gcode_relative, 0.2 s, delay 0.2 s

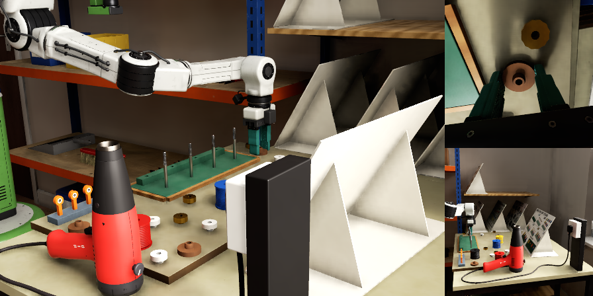R 839 358 33, 0 0 -100, 1 100 0, 43. Base. Camera 1701 -917 484, -59 76 -28, 79 61 -3

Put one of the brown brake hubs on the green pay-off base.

G91 G1 X-0.5 Y-7.1 Z37.6 A0.0 B0.0 C0.0 S32.7
